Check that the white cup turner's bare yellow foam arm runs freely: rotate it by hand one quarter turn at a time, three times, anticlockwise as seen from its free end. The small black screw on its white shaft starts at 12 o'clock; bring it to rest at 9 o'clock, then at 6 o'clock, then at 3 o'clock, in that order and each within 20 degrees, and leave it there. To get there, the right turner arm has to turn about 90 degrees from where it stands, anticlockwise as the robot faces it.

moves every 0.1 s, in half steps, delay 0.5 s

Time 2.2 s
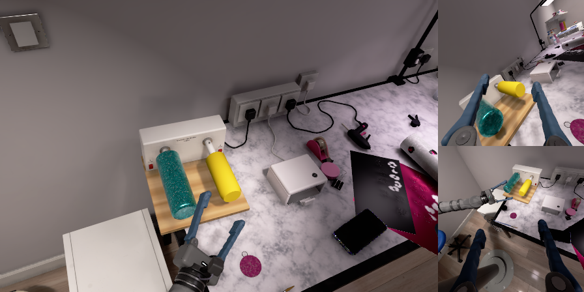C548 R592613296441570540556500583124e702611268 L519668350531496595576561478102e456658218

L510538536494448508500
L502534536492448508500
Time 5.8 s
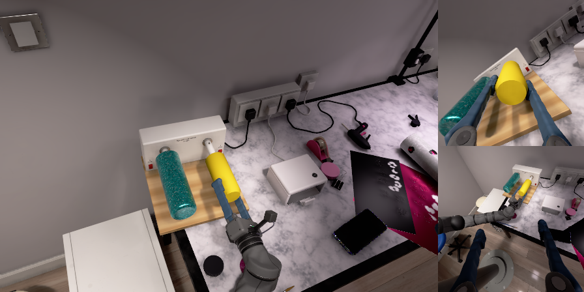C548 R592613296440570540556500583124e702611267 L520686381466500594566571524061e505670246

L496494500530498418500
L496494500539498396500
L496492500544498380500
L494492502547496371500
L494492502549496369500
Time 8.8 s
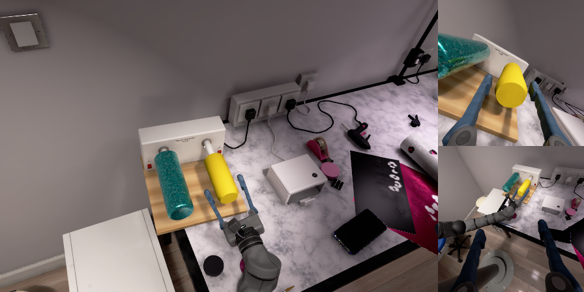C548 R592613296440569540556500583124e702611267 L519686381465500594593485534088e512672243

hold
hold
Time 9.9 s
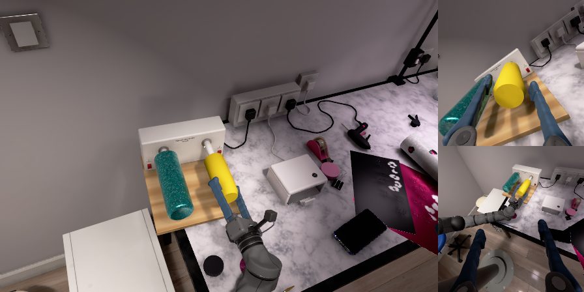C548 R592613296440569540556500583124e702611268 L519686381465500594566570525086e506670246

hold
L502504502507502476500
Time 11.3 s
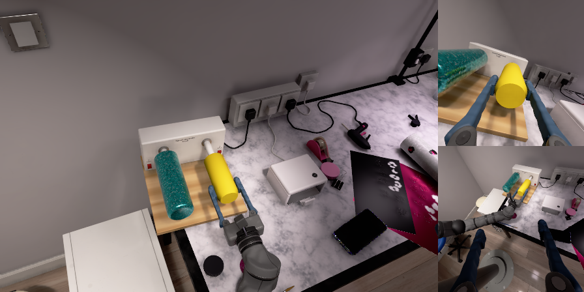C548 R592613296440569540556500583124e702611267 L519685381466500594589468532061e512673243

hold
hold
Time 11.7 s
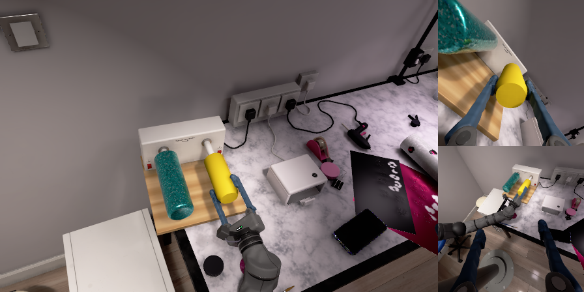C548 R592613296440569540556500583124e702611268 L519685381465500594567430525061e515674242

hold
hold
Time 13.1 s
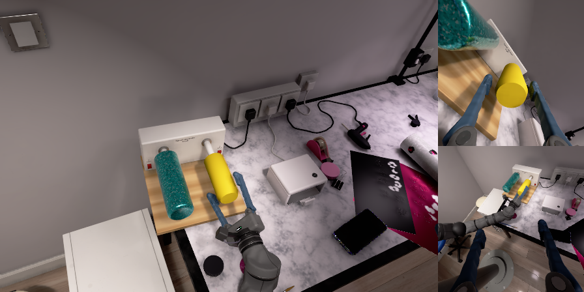C548 R592613296440569540556500583124e702611268 L519686381465500594573437527088e515673242

L500500500451500635500
L500500502458502612500
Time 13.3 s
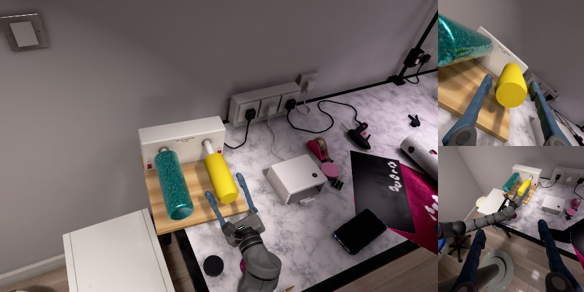C548 R592613296440569540556500583124e702611268 L519686381465500594585458531088e513673243

L500500500472500574500
hold
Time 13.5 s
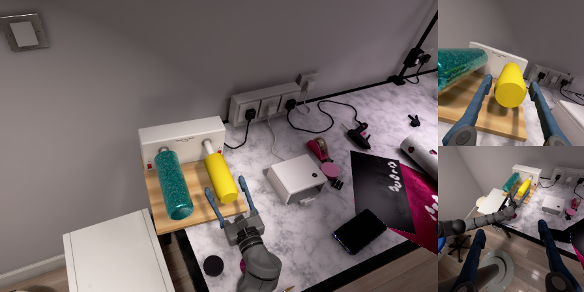C548 R592613296440569540556500583124e702611268 L519685381465500594594495535088e511672244

hold
hold
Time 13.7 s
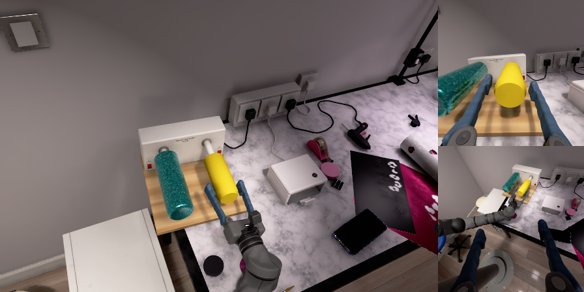C548 R592613296440569540556500583124e702611268 L519686381465500594588534533088e509671245

hold
L500500500500502500465
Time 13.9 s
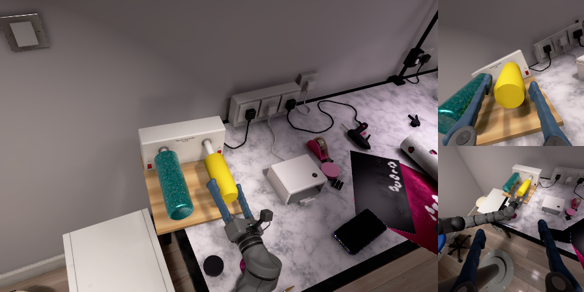C548 R592613296440569540556500583124e702611268 L519686381465500594570567526088e506670246

hold
hold
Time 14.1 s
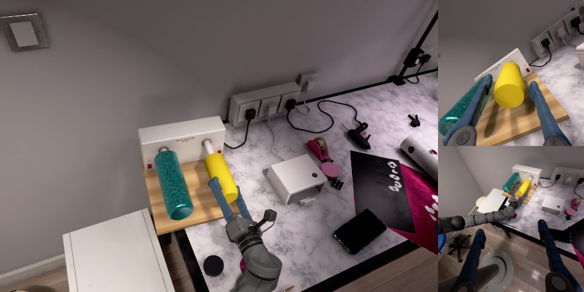C548 R592613296440569540556500583124e702611268 L519686381465500594567570525088e506670246

hold
hold
hold
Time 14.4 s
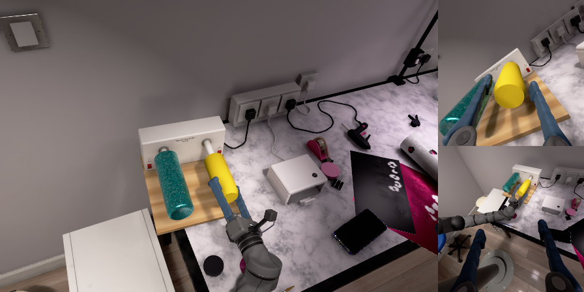C548 R592613296440569540556500583124e702611268 L519686381465500594566571524088e506670246

L502502502500500500500
hold
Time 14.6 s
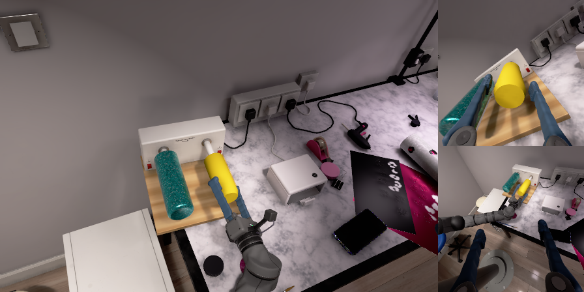C548 R592613296440569540556500583124e702611268 L519686381466500594566571524088e506670246

hold
L502502502500500500490
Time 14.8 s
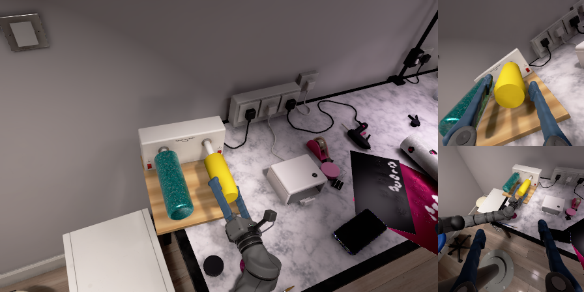C548 R592613296440569540556500583124e702611268 L519686381466500594566571524067e505670246

hold
hold
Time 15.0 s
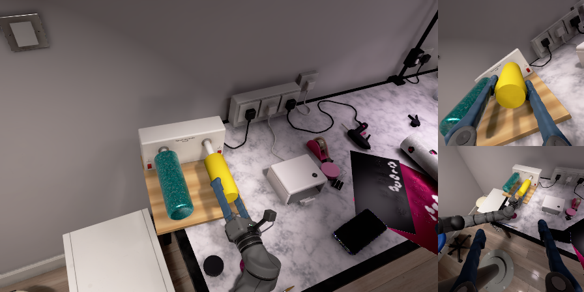C548 R592613296440569540556500583124e702611268 L519685381466500594566571524061e505670246

hold
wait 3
L502502502509500476500
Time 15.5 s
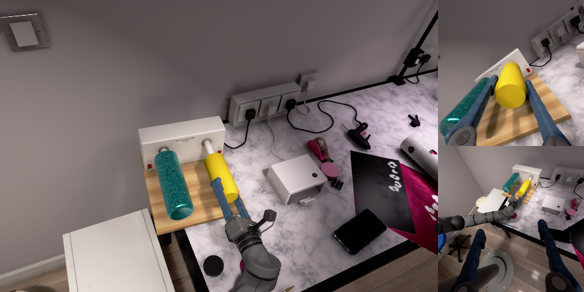C548 R592613296440569540556500583124e702611268 L519685381466500594566571524061e505670246

L502502502517500451500
L502502502530500418500
L502502500537500396500
L502502500544500380500
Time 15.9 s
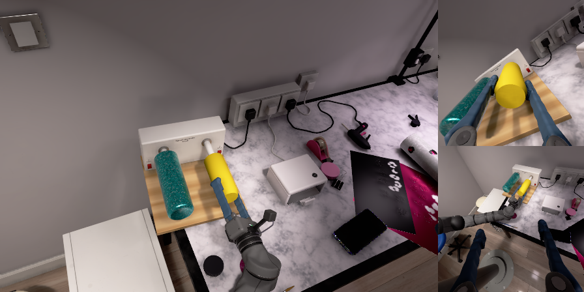C548 R592613296440569540556500583124e702611267 L519685381466500594566571524061e505670246

L502502500545498371500
L502502500547498369500
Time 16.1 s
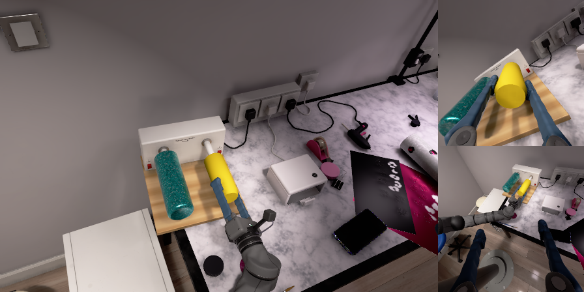C548 R592613296440569540556500583124e702611268 L519685381466500594573564526061e506670246

L502502500545498371500
L502502500540498386500
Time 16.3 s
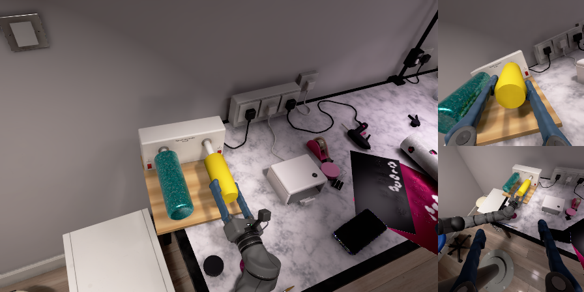C548 R592613296440569540556500583124e702611268 L519685381466500594583548530061e507670245

L500502500533498406500
L500502500521498437500
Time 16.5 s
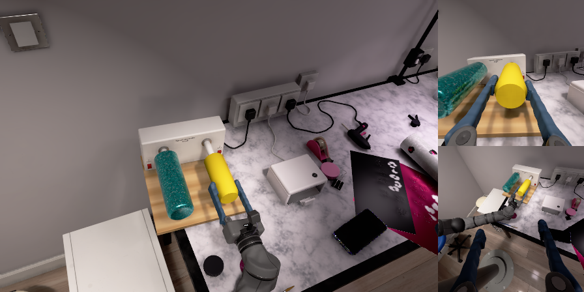C548 R592613296440569540556500583124e702611268 L519685381466500594593515533061e508671244

hold
hold
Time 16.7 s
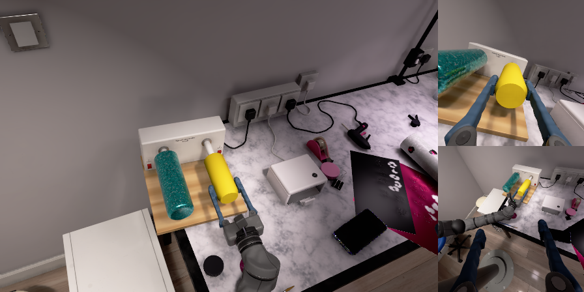C548 R592613296440569540556500583124e702611268 L519685381466500594589468532061e512673243

hold
hold
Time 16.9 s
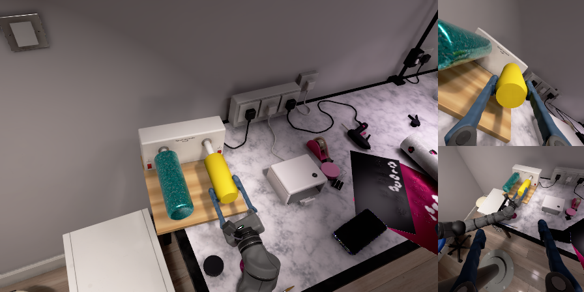C548 R592613296440569540556500583124e702611268 L519685381466500594576441527061e514673242

hold
L500502500500500500540
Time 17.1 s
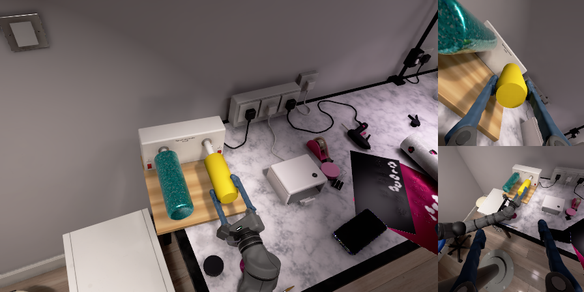C548 R592613296440569540556500583124e702611268 L519685381466500594568431525061e514673242

L500502500500500500540
L500502500500500500540
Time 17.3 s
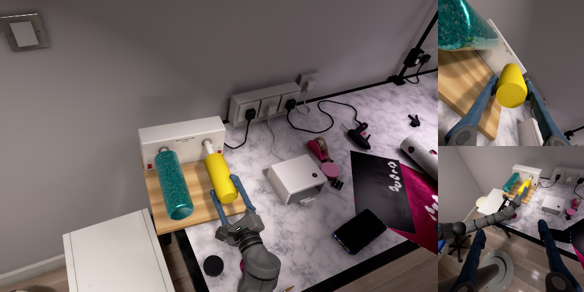C548 R592613296440569540556500583124e702611268 L519685381466500594567429524061e515674242

L500502500500500500540
L500500500500500500534
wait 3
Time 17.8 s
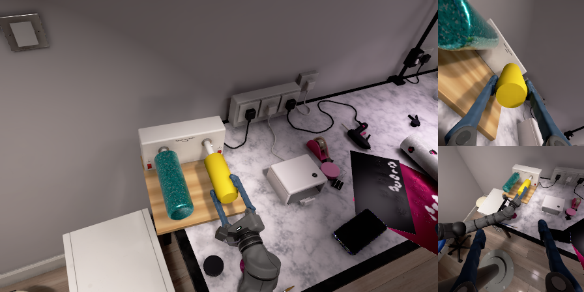C548 R592613296440569540556500583124e702611268 L519685381466500594567429524062e515674242

L503500490
L511500471
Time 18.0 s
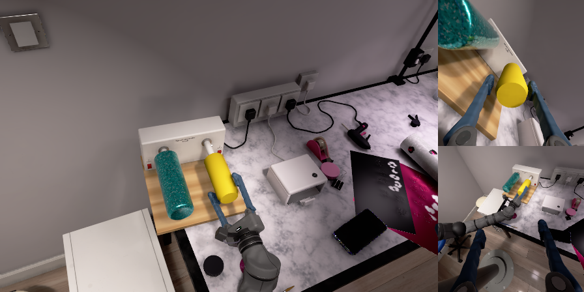C548 R592613296440569540556500583124e702611268 L519686381466500594567429524101e515674242

L519498445
L530496420
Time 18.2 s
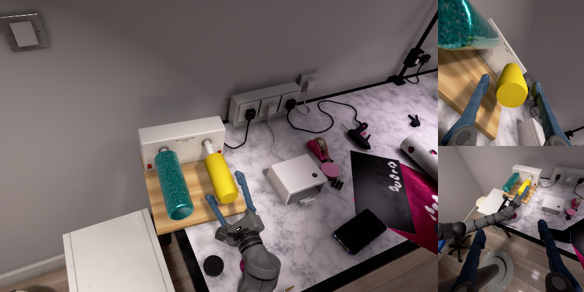C548 R592613296440569540556500583124e702611268 L519686381466500594567429524102e515674242

L535492400
L540486390
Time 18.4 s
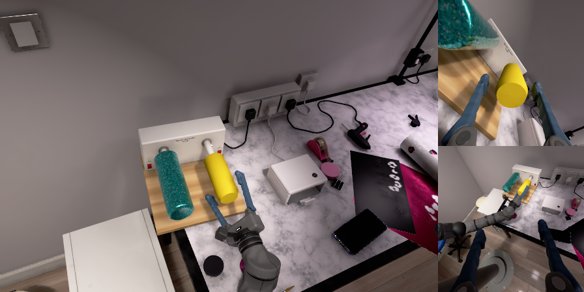C548 R592613296440569540556500583124e702611268 L519685381466500594567429524102e515674242

L540478388
L538472392e505530408
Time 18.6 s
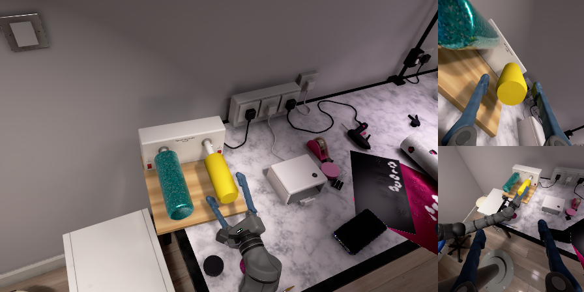C548 R592613296440569540556500583124e702611267 L521685378466500594566429524102e515675238

L535468404e506522422
L528468420e505516438
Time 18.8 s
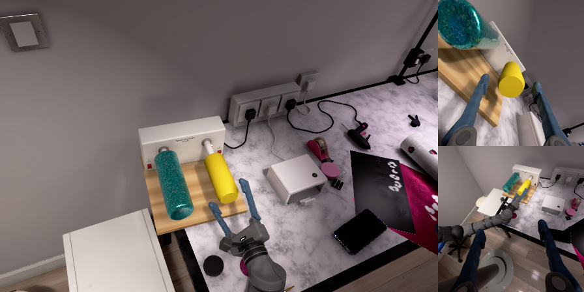C548 R592613296440569540556500583124e702611267 L523685373466500594567429524102e515677235

L519472445
L510482467
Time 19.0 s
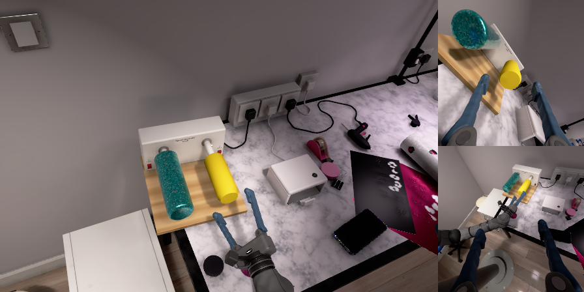C548 R592613296440569540556500583124e702611267 L527684362466501594567429524102e516682223

hold
hold
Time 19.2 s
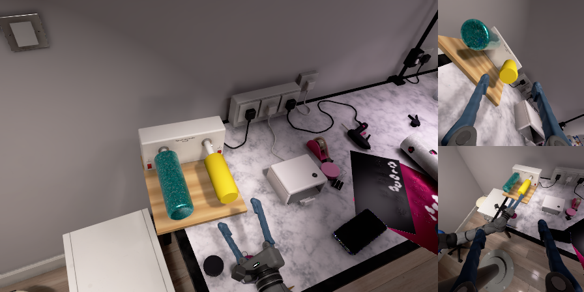C548 R592613296440569540556500583124e702611267 L530681353466501594567429524102e516684216

hold
hold
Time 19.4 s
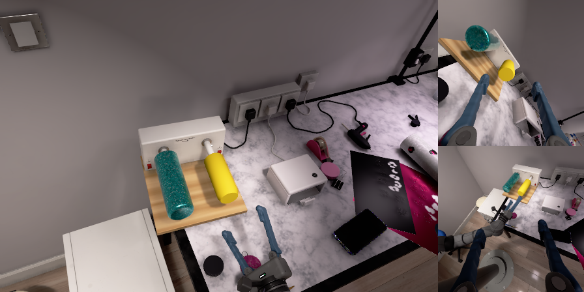C548 R592613296440569540556500583124e702611267 L532679348466501594567429524102e516685212

hold
hold
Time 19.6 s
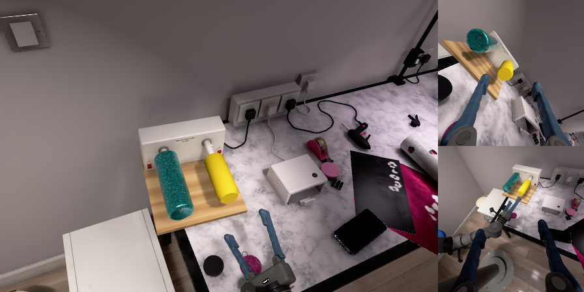C548 R592613296440569540556500583124e702611267 L532678346466500594567429524102e517685211

hold
hold
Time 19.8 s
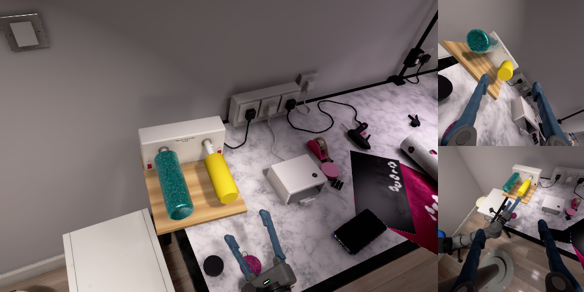C548 R592613296440569540556500583124e702611267 L532678346466500594567429524102e517686211

hold
hold
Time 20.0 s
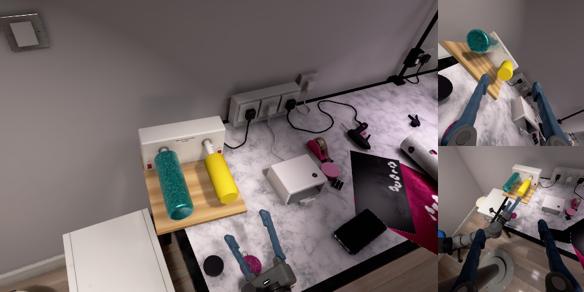C548 R592613296440569540556500583124e702611268 L532678346466500594567429524102e517686211

hold
hold
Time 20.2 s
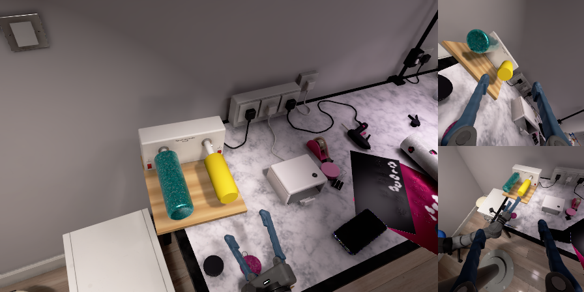C548 R592613296440569540556500583124e702611268 L532678346466500594567429524102e517686211

hold
hold
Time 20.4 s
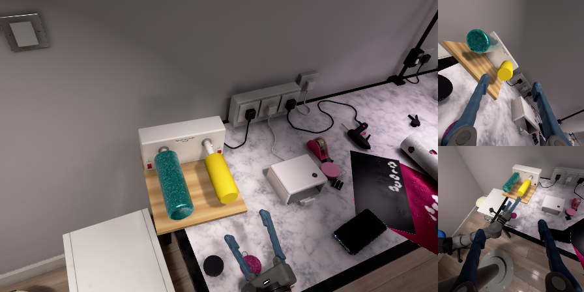C548 R592613296440569540556500583124e702611268 L532678346466500594567429524102e517686211

done
